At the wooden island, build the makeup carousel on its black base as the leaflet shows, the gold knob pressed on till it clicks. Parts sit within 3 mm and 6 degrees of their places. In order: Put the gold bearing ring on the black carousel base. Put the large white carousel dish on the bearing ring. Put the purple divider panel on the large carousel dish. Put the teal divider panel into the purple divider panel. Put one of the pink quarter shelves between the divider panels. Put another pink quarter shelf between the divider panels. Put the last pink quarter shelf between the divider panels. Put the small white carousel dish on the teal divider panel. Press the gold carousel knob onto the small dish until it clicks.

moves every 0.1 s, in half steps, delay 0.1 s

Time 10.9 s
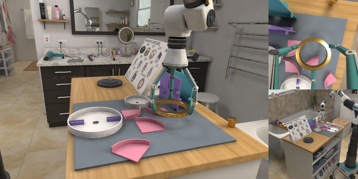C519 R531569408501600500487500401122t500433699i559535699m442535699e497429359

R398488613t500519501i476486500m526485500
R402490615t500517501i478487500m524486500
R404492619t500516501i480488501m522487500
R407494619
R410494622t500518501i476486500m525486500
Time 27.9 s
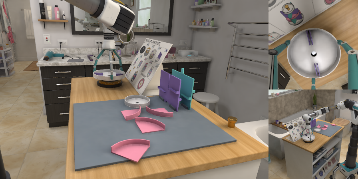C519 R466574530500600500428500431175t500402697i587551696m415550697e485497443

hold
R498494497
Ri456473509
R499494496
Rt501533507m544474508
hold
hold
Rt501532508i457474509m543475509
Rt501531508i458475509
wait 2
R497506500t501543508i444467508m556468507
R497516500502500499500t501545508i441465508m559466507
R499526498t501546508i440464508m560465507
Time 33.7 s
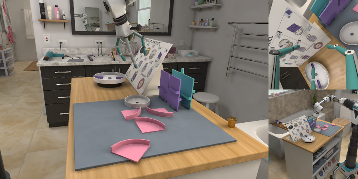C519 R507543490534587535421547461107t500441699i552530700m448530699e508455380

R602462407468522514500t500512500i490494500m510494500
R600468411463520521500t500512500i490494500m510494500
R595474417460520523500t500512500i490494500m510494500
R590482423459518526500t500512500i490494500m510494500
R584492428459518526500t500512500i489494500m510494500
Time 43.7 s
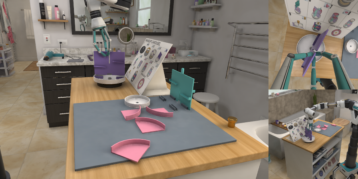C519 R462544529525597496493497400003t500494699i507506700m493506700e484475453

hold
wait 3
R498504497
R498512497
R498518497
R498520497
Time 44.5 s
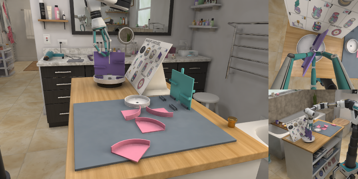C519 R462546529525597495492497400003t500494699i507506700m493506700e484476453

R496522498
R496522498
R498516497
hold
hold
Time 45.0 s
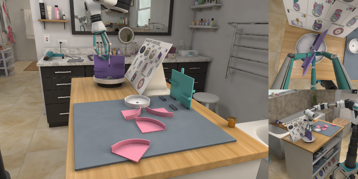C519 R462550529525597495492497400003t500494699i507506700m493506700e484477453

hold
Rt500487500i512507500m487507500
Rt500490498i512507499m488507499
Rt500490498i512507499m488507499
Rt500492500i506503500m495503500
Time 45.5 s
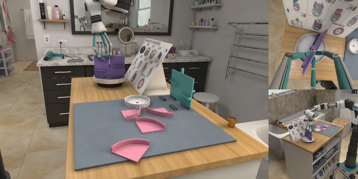C519 R462550529525597495492497400025t500484698i517511699m483511699e484478453

Rt500496502i500499501m500499501
R497498500t500499502i498498501m502498501
Ri497498500m503498500
hold
hold
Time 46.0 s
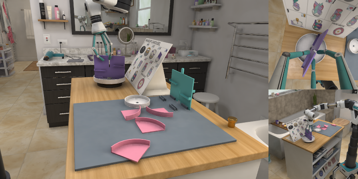C519 R462550529525597495492497400028t500480699i517511700m483511700e484478453

Ri500499500m500499500
R498494497t500499500
R498476497t500504499i494496498m506496498
R498454497501500502500t500501500i499500500m501500500
R501434494507502502500t500505499i494496498m507496498
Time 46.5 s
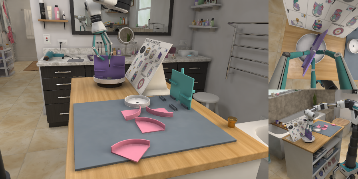C519 R462548529525597496492497400021t500482699i514508698m486508698e484477453

R506428488512504503500t500498501i503501501m497502501
R522436473524508505500t500498501
R538450458535512506500
R557466443542516508500
R567476433544520509500
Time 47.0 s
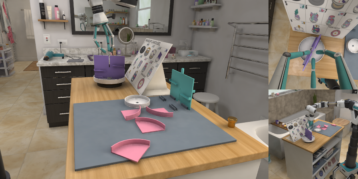C519 R467537525522597511487514402026t500481700i517509699m483510699e494473440

R576486424543522507500
R582490420544524504500
R589492412540528502500
R595492407536530500500
R600492403529532498500
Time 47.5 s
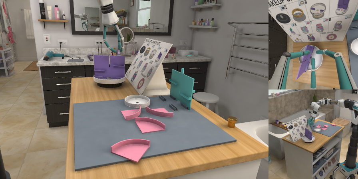C519 R484535511524591534470541414026t500481700i517509699m483510699e507468407

R603494404523534497500
R604494405516536498500
R605494407510538500500
R606492409506538501500
R608492407504538502500
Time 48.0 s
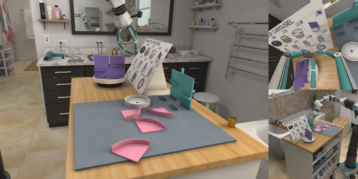C519 R506534493534586538451550429026t500481700i517509699m483510699e508459382

R608494407502538503500e486462410
R608494407502536506500
R611494408503536513500
R611496408505534519500
R610496410506532528500
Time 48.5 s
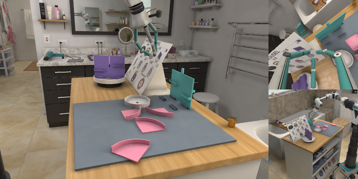C519 R528534474537588530432548445026t500481700i517509699m483510699e505451365

R606498411508528534500
R599500419512524539500e479492443
R590504426514520542500
R581508435518516544500
R575512440520514545500
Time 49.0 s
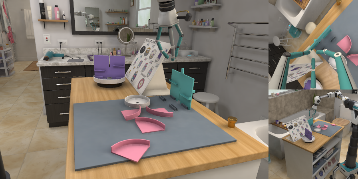C519 R546535458517593532413530460026t500481700i517509699m483510699e500449353

R569518445520512545500
R561522451520512545500
R549528462519510541500
R538532471518508537500
R524530482515506529500
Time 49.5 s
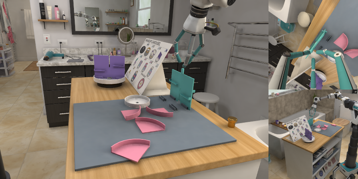C519 R556541450492590543405507470026t500481700i517509699m483510699e501454354

R514524489510504520500
R505512496506502511500
R500504497
hold
hold
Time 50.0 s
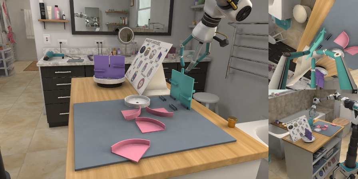C519 R558544448485587548404499471026t500481700i517509699m483510699e502457356

hold
hold
hold
R494498502
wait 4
R496516501
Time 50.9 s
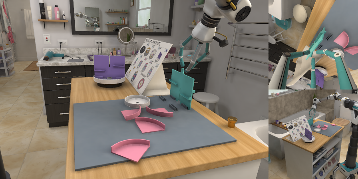C519 R558544449485587548404499471026t500481700i517509699m483510699e502457356

R497534502
R497548502502500499500
R497552502
R497550500
R497544500
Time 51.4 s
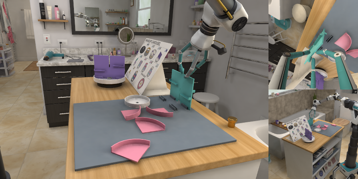C519 R558553449485586548404500471026t500481700i517509699m483510699e503459358

R497530500
hold
hold
hold
hold
Rt500512500i491495500m509494500
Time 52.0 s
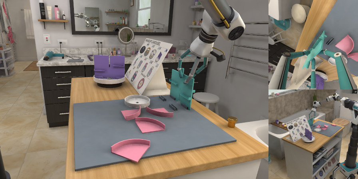C519 R558557449486586548404500471026t500481700i517509699m483510699e503460360

R496496498t500515499
hold
Rt500508498i496498500m504498500
Rt500512497i494496499m506496499
Rt500515496i492493498m507494498
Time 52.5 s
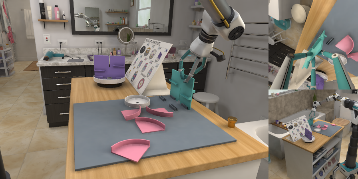C519 R558557449486586548404500471008t500493700i510507700m491507700e503460359

Rt500517495i491490497m508491497
Rt500517493i490487495m509487495
Rt500518492i490484494m510484494
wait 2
R497480500e504508505
R497462500e500506500
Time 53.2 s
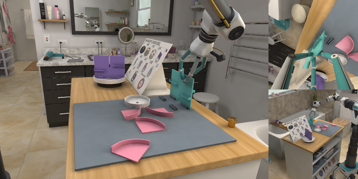C519 R558557449486586548404500471005t500494700i508507701m492507700e503460359

R497450500
R494450499
R494462499
hold
hold
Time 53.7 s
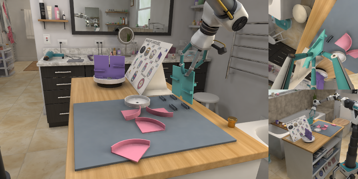C519 R558549449486586548404500471005t500494700i508506701m492507701e503459357

hold
hold
R477486500500502500500
R455474497500504500500
R423460488500506500500
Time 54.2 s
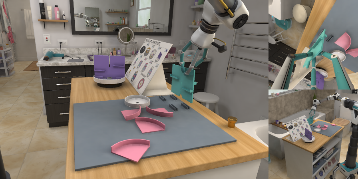C519 R557548449486587548404500472005t500494700i508506701m492507701e502458355

R399450479501508502500
R379444474501508502500e457466417
R369440477501508502500e451464416
R365438485501510502500
R362438495501510502500
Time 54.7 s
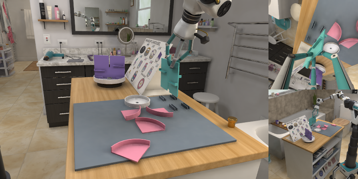C519 R537539446489586549403500477005t500494700i508506701m492507701e492449338

R364438506501510502500
R365436521501508502500e468456469
R370436537502508503500e480458487
R373438552502508503500e492460503
R380440564502510503500e504460522
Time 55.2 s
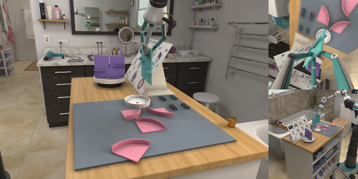C519 R511527450492586551401500484005t500494700i508506701m492507701e486438332

R386442578503510500500e517464542
R394444589503510500500
R400448599503510500500
R409450608502510503500
R414454614502510503500e557510605
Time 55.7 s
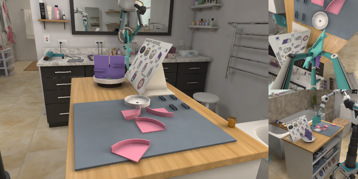C519 R491516466496585552400500491005t500494700i508506701m492507701e491431344

R421458621504510502500e563534615
R426460624504510502500
R432464628504510502500
R437468631504510502500
R441474633504512502500
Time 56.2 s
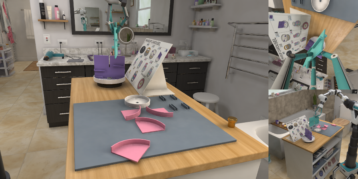C519 R476509490498585553400499497005t500494700i508506701m492507701e505444371

R447480634506512501500
R450490629506512501500
R454504618504512499500e480630659
R461518588
R473526556502506499500
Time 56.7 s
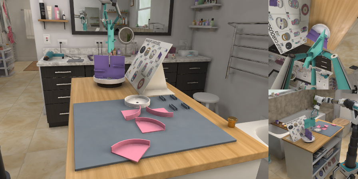C519 R468508516500584555400498505005t500494700i508506701m492507701e507475405

R483522528
R492512509503502500500
hold
hold
hold
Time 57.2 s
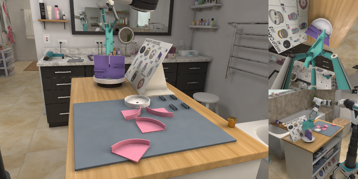C519 R466511522502583555400498506005t500494700i508506701m492507701e506478408

hold
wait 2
R496496495
hold
hold
R498496497499500498500
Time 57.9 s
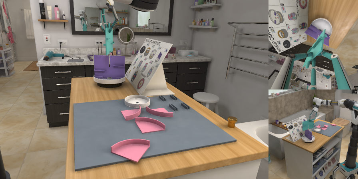C519 R466511522502583556400498506005t500494700i508506701m492507701e506478408

hold
hold
hold
hold
hold
hold
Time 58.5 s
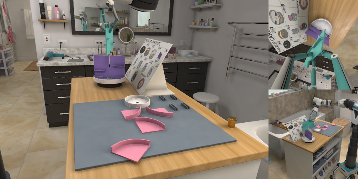C519 R466511522502584555400498506005t500494700i508506701m492507701e505478408

hold
R495508496503500500500
R492516496504498502500
R492516496
hold
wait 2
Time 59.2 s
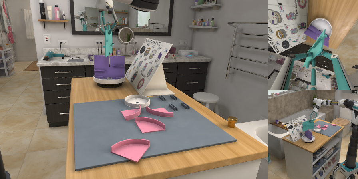C519 R465514521501583556400497506005t500494700i508506701m492507701e506478406

hold
hold
hold
hold
hold
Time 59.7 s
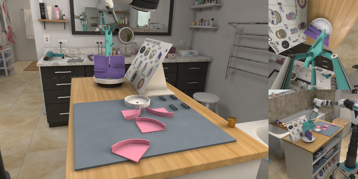C519 R465514521501583556400497506005t500494700i508506701m492507701e506478406

R499508498
R499522498
R499536498
R499544498
R499554498
R496564498
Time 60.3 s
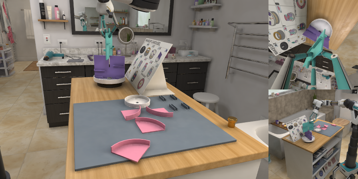C519 R466520522501583556400497506005t500494700i508506701m492507701e506479404

R496566498
R496560498
R498552497
R496544498
R496546498
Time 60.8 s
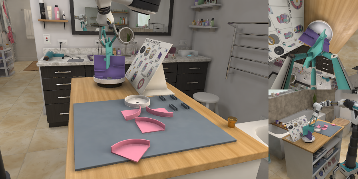C519 R466533522501583556400497506005t500494700i508506701m492507701e506481403

R496548498
R496552498
R498552497
R495548496
R496542498
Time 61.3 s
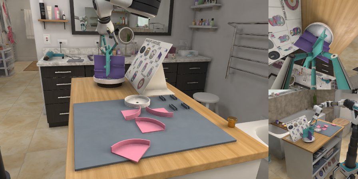C519 R465543522501583556400497506005t500494700i508506701m492507701e505484402

R496536498
R498530497
R498518497
hold
hold
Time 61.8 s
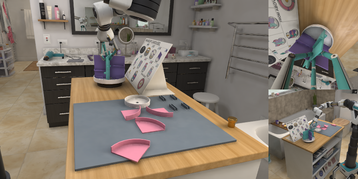C519 R465550522501583556400497506005t500494700i508506701m492507701e505486402

R496498498
hold
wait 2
Rt500487500i509505500m491505500
Rt500490498i513507499m487507499
Rt500491497i512508499
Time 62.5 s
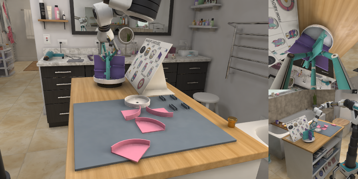C519 R465550522501583556400497506020t500486699i514509700m485510700e505486402

R499498498t500490500i507505500m493505500
Rt500495501i500499500m501499500
Rt500498502i497497500m503497500
Rt500502501i497497500
Ri498498500m502498500
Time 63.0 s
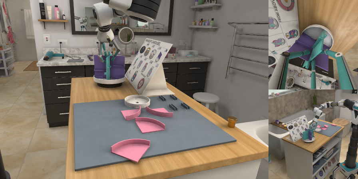C519 R465550522501583556400497506029t500480699i518511700m482511700e505486401

hold
hold
hold
R496476498
R498452497
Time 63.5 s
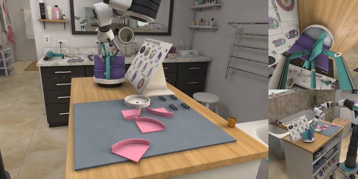C519 R465550522501583556400497506027t500480699i517510700m483510700e505485401

R507430490497504500500
R520424477492508499500
R544440452488518497500
R566466425484524492500
R579490402483530488500
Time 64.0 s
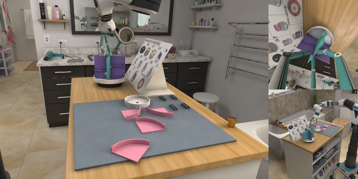C519 R472539515506585552401499513027t500480699i517510700m483510700e507478398

R580504391485534487500
R575512384488536484500
R572516380491536484500
R565518375492534486500
R561518370493534490500
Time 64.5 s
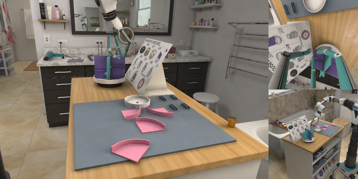C519 R488541492525588541407510536027t500480699i517510700m483510700e508459384

R557518368494532492500
R552520367495532496500e474382437
R547520364496532498500e469390436
R543520362496532501500
R537520358496532501500
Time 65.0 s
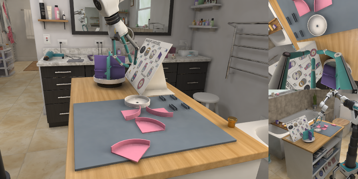C519 R500546465536588532418514555027t500480699i517510700m483510700e504436372

R535520358496532501500
R529520357496532501500e462436444
R523520356494532499500e464462427
R518520355494532499500e465488411
R513522356494532499500e462508398
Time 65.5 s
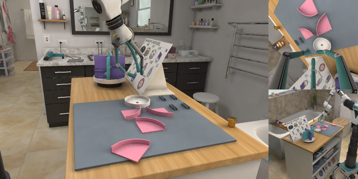C519 R506550436542588521431516571027t500480699i517510700m483510700e496425358

R508524356494532502500e457512394
R503526356495532506500e451500406
R496528357494530512500
R493528356495530519500
R487530359493530528500
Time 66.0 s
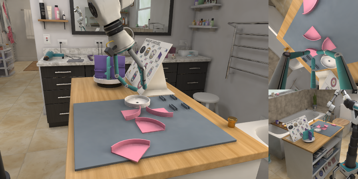C519 R507556407540591509447515583027t500480699i517510700m483510700e486423341

R487530361494530535500
R482534368496530541500
R480536379497528542500
R483540392499526541500
R485542408498524537500
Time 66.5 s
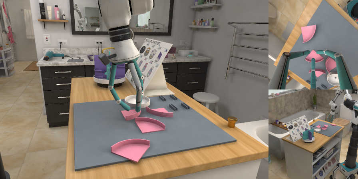C519 R501564380515599501461505592027t500480699i517510700m483510700e480411342

R491546432500520530500
R490544454500516523500
R490532477
R492516493500504507500
hold
